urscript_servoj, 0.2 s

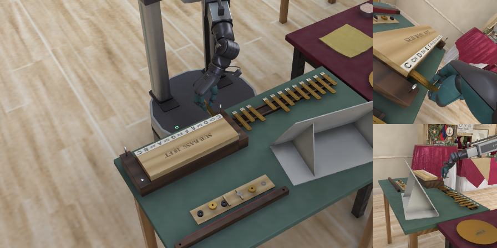R joints 20 72 68 -40 -59 87, 570 -294 76, 7 -1 -100, 3 -100 1, 13, tips 14 33 122, 23 62 123, 6 61 123, -8 29 64, -17 31 56. Torso joints 696. Base. Camera 1743 -938 1334, -64 30 -71, 48 87 -7
servoj([0.3557, 1.2494, 0.068, -0.6937, -1.0271, 1.5133])
rq_move(218)
set_thumb([0.014, 0.033, 0.122])
set_index([0.023, 0.062, 0.123])
set_middle([0.006, 0.061, 0.123])
set_ring([-0.008, 0.029, 0.064])
set_little([-0.017, 0.031, 0.056])
set_torso([0.696])
set_base([0.000, 0.000, 0.0000])

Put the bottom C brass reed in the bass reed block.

servoj([0.3514, 1.2526, 0.073, -0.6930, -1.0316, 1.5147])
rq_move(255)
set_thumb([0.016, 0.048, 0.117])
set_index([0.023, 0.056, 0.121])
set_middle([0.005, 0.052, 0.119])
set_ring([-0.008, 0.029, 0.062])
set_little([-0.016, 0.031, 0.057])
set_base([0.000, 0.000, -0.0001])
